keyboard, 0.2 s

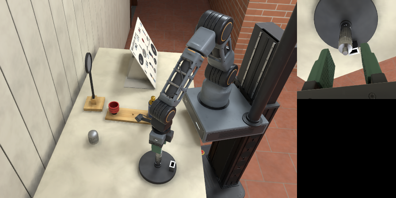R 70 779 602, 0 100 0, 41 0 91, 43. Base. Camera 1753, 2 66 75, 100 -4 0

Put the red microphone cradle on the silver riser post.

> a15 r11 w26 q7 z37
